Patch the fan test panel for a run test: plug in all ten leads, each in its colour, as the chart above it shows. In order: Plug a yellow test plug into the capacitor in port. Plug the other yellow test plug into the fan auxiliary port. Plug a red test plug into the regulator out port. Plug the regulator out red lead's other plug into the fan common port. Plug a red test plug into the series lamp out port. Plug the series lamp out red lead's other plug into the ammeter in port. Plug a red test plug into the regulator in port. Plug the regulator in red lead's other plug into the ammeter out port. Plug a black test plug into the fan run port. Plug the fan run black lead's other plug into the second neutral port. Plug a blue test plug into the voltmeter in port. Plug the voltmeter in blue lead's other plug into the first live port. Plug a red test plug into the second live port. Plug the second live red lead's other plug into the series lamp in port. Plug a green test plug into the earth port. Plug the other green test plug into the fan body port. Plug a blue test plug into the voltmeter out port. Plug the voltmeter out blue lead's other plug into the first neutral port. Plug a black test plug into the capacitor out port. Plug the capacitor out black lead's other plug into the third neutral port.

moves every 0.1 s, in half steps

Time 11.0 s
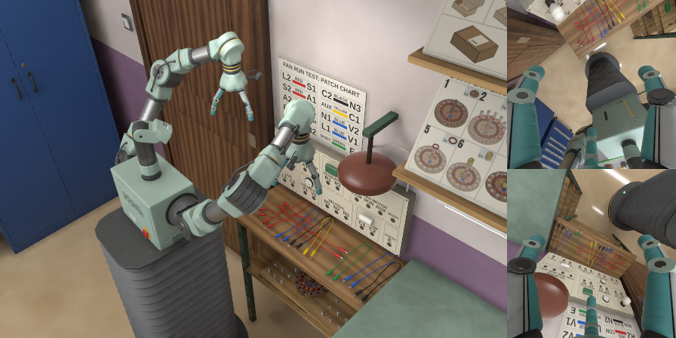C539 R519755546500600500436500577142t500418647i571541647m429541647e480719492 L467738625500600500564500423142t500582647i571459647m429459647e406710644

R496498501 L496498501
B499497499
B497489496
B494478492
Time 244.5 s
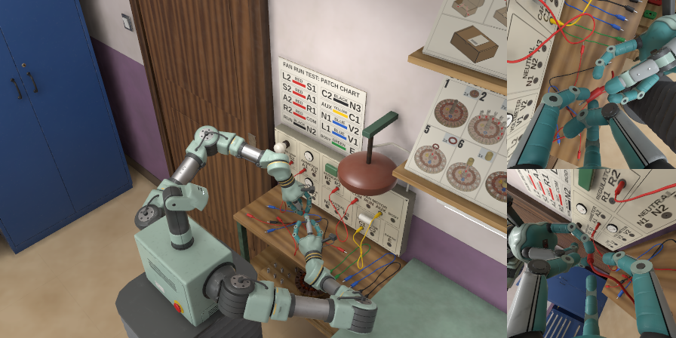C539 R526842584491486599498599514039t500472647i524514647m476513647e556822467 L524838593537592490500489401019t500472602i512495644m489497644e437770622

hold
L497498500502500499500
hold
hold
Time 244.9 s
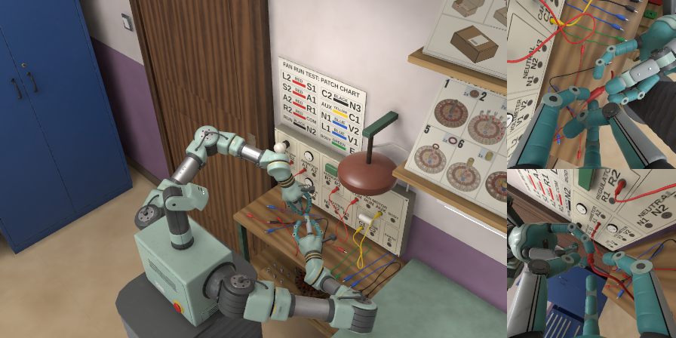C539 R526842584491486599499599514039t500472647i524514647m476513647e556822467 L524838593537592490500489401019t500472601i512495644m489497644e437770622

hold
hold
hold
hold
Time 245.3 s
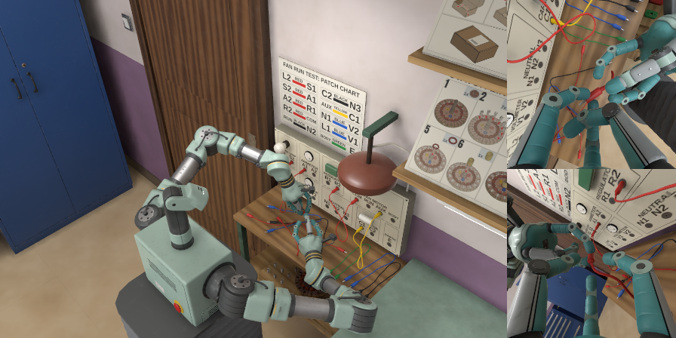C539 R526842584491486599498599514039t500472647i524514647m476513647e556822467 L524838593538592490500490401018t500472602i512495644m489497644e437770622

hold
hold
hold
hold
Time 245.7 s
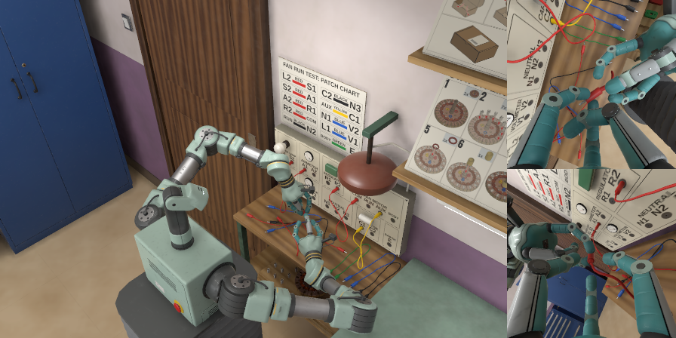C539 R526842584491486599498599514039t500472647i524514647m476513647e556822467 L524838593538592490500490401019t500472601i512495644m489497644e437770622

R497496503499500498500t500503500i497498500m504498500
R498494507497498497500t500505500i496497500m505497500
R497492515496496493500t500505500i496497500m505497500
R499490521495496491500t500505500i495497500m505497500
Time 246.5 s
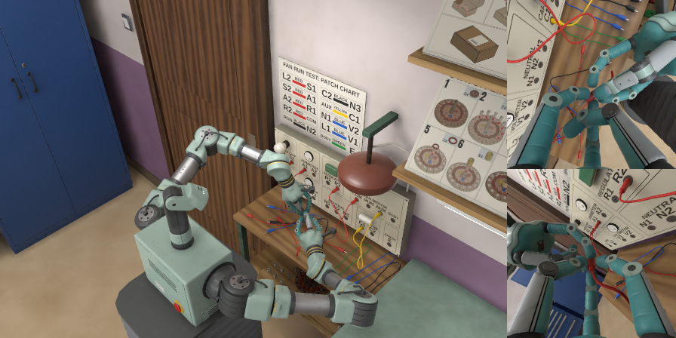C539 R526840588487490599504599511015t500484647i514508647m488507647e557819470 L524838593538592490500490401019t500472601i512495644m489497644e437770622

Rt500505500i495497500m505497500
Rt500505500i495497500m504497500
Rt500505500i495497500m499500500
Rt500505498i493496496m507496496
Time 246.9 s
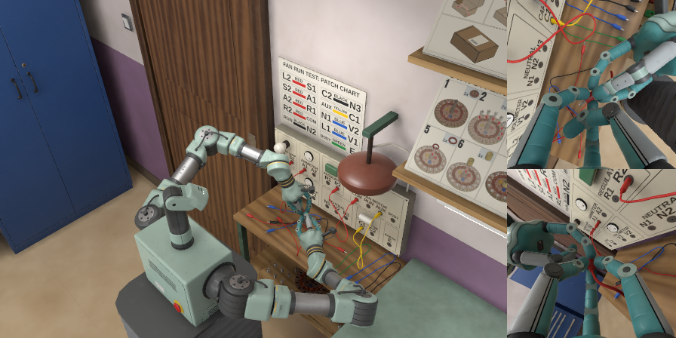C539 R526841589487490599504599511009t500488647i511507648m489506648e557819470 L524838593538592490500490401019t500472601i512495645m489496645e437770622

Rt500513492i482490487m519489487
Rt500516490i479487484m523487484
Ri480488486
Rt500515491
hold
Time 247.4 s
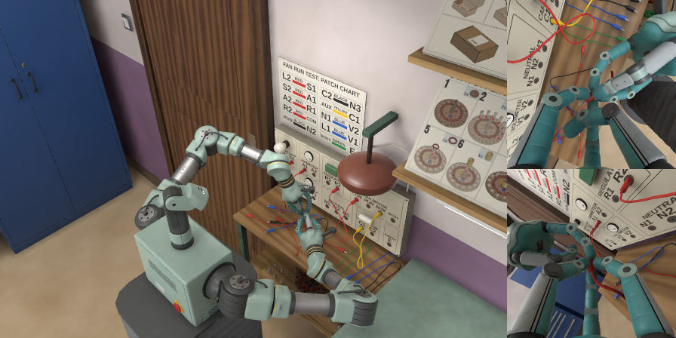C539 R526840589487490599504599511006t500488646i510506646m491505646e557819470 L524838593538592490500490401019t500472601i512495645m489497645e437770622

Rm521488486
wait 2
Li508495499m492495499
hold
Lt500500501i508495499m492495499
Li505497501m494496501
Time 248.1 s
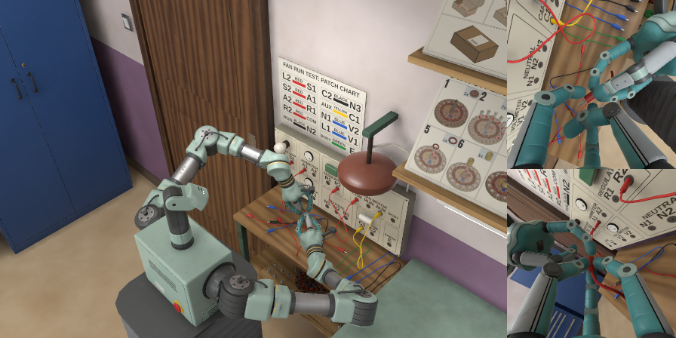C539 R526840589487490599504599511006t500488646i510506646m491505646e557819470 L524838593538592490500490401029t500472602i519491643m483492643e437770622

Li500499502m499498502
Li497500503m501499503
Lm503500502
hold
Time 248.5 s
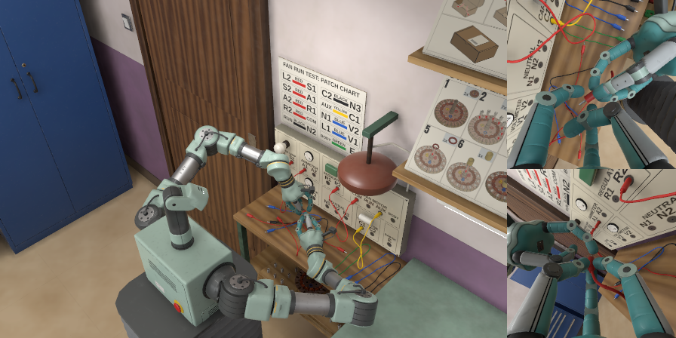C539 R526840589487490599504599511006t500488646i510506646m491505646e557819470 L524838593538592490500490401031t500472602i518490646m482490646e437770622

hold
L495488507
R497494500 L493476516
R496484498503502500500 L487462529498494501500
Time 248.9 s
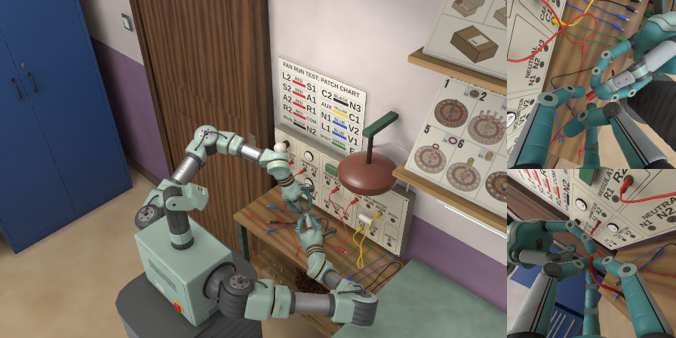C539 R526840589487490599504599511006t500488646i510506646m491505646e557819470 L524837594538592490500490401029t500472602i517490646m483490646e436770623

R496468495506502501500 L481452537497488503500
R495438494511506501500 L473456536494478502500
R497410490515508503500e505478491 L464462532493470504500
R495384488519510505500e506470492 L459472526492464506500
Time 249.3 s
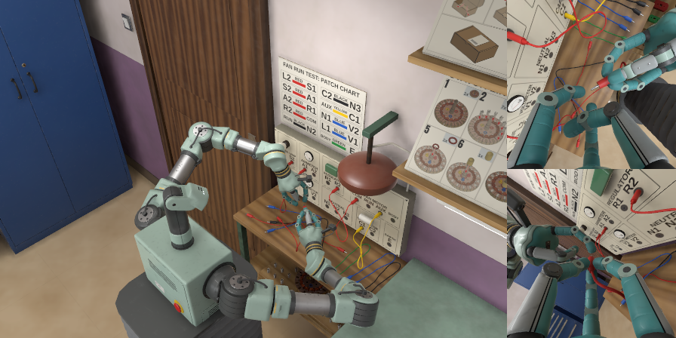C539 R526832588490485598504599516006t500488646i510506646m491505646e557817469 L520831600537592492511487401029t500472602i517490646m483490646e432766624

R496370485521510503500e508460494 L455478521491462508500
R494362484522510505500e508458494 L456480519489460509500
R494360484521510503500e507454496 L456480519489458509500
R494358484519510505500e507448499 L456482519489458512500
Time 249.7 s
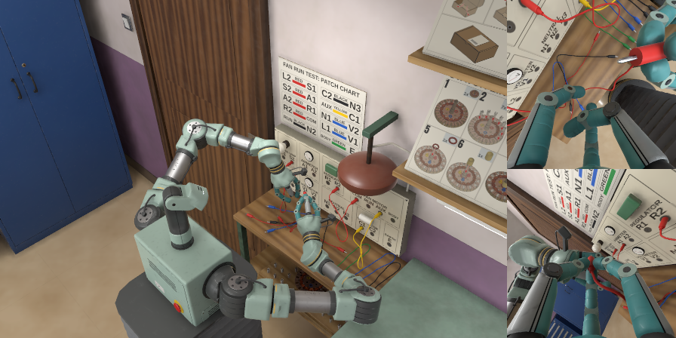C539 R526812586495474596502596526006t500489646i510506646m491505646e558811467 L514828603535594494531483407029t500472602i517490646m483490646e427764625

R494358484517510504500 L456482519489458512500
R494366484515510506500 L457482517490458513500
R494384487509512505500 L457482517489458515500
R496422501504516507500 L456480519490458516500
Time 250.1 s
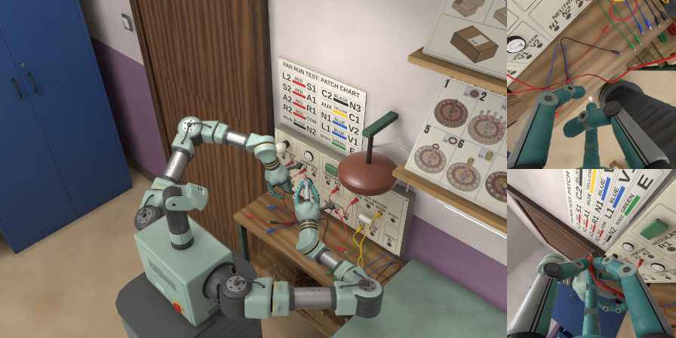C539 R526793583501467594501594533006t500489646i510506646m491505646e559803467 L508826606529596496552481417029t500472602i517490646m483490646e423761625

R497470518496526508500 L456482519490458516500
R499528545488540510500 L456482519493458516500
R501578567479556512500e479548644 L457482517494456518500
R501614585472570516500 L457482517495456519500
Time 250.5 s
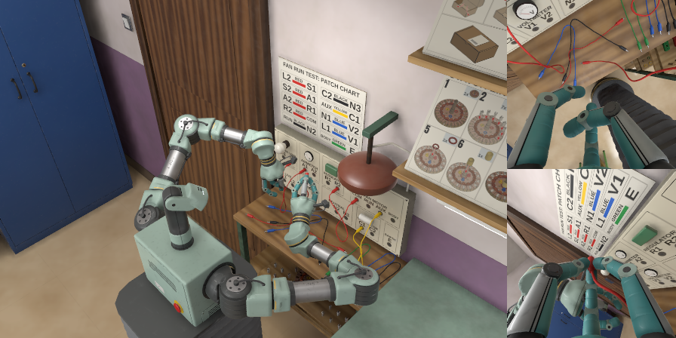C539 R527796590522473594502596527006t500488646i510506646m491505646e559803478 L501824608522598497570483431029t500472602i517490646m483490646e420758625

R501634595467578517500t499517490i478488484m522486484 L457482520495454519500
R501642601464582517500t499519488i475486481m525485481 L457480520495454519500
R504642598465580514500t499521487i473485478m527483478 L457480517497454518500
R513630593468568511500 L457480517497454518500
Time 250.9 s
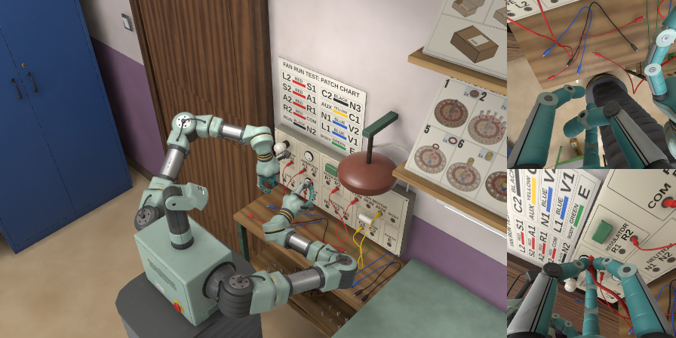C539 R529817605559491581502600510005t500489646i509506646m491505646e548821506 L495821612512599499586489450029t500472602i517490646m483490646e419755624

R525614586474554509500e403574612 L456482516497454518500
R540594576482536507500t499521487e436532574 L459482516498456517500
R551574564 L462482513498458517500
R548554549 L469486510500466513500
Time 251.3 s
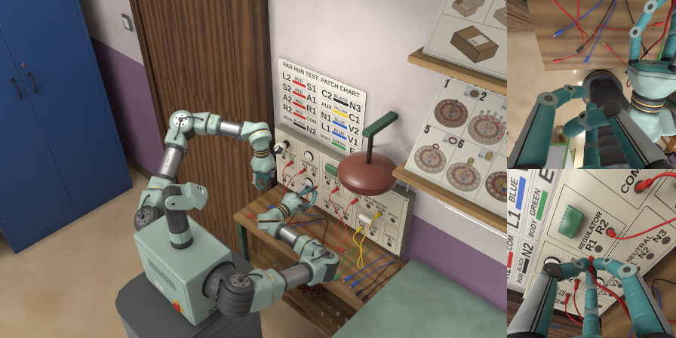C539 R535831616573500568499600500005t500489646i509506646m491505646e535830520 L489819614504600499595496471029t500472602i517490646m483490646e417752623

R539536535 L478488505500474510500
R524520519500500500500 L487492503501484507500
R512508508t499518489i477486482m525485481
Rt499514492i482489487m520488486
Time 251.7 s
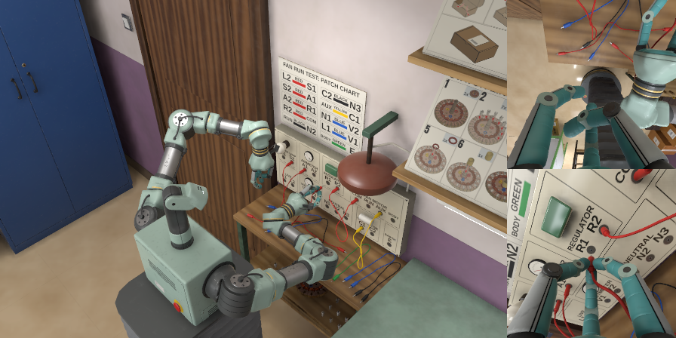C539 R539835620574501568499600500006t500489646i509506646m491505646e534829522 L486818615500600499598500479029t500472602i517490646m483490646e416751622

R502498499t499514492
Rt499515492
Rt499515492
hold
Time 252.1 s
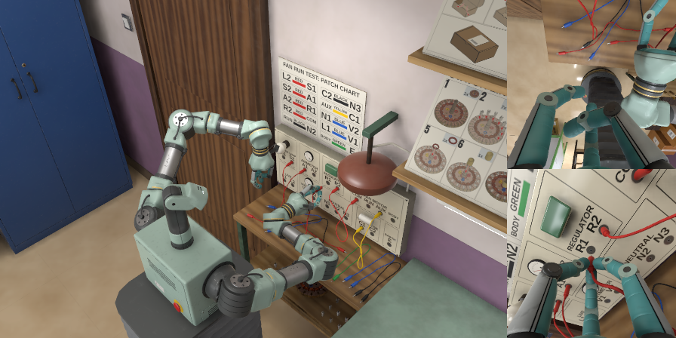C539 R539835620573501568499600500006t500488646i509506646m491505646e534829522 L486818615500600500598500480029t500472602i517490646m483490646e417751622

hold
L501496494
R501496494 L502498493
hold
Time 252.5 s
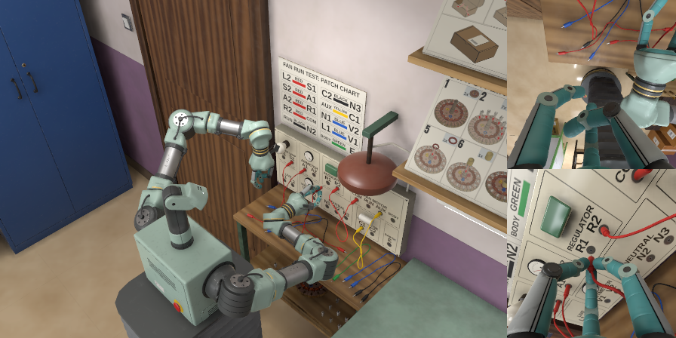C539 R539835620573501568499600500006t500488646i509506646m491505646e534829522 L487818615500600500598500480029t500472602i517490646m483490646e417751622

hold
R500498497
hold
hold
